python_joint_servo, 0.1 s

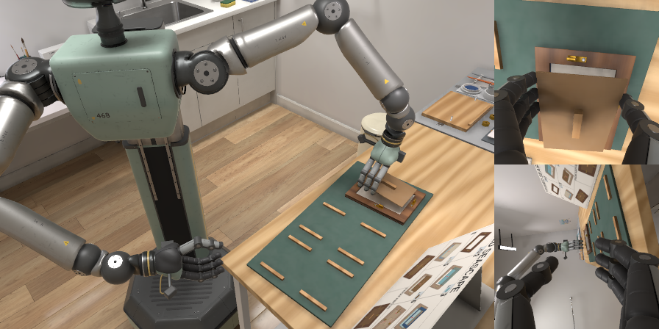R joints 76 12 -125 86 27 23 -104, 437 237 139, -17 98 -10, 0 -11 -99, 49, tips 0 -34 145, 23 33 147, 0 33 147, -23 33 147. L joints 21 116 -85 86 -33 35 32, 118 736 71, -2 -14 -99, -72 69 -8, 105, tips 0 66 145, 23 -57 146, 0 -57 147, -23 -57 147. Torso joints 740. Base. Camera 1032 339 904, -78 -1 -63, 3 100 -6
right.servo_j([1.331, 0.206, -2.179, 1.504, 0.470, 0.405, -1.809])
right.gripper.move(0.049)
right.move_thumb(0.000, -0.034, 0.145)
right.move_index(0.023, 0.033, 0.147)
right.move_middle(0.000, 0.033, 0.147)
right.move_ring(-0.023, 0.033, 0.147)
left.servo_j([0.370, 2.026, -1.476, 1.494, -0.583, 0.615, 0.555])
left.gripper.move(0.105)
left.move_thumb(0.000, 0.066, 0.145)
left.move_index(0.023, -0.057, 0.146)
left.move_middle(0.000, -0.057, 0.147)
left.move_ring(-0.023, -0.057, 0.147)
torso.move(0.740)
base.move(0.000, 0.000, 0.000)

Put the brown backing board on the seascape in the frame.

right.servo_j([1.331, 0.206, -2.178, 1.502, 0.471, 0.406, -1.809])
right.gripper.move(0.050)
left.servo_j([0.394, 2.006, -1.525, 1.489, -0.540, 0.610, 0.559])
left.gripper.move(0.091)
left.move_thumb(0.000, 0.054, 0.147)
left.move_index(0.023, -0.050, 0.147)
left.move_middle(0.000, -0.050, 0.147)
left.move_ring(-0.023, -0.051, 0.148)
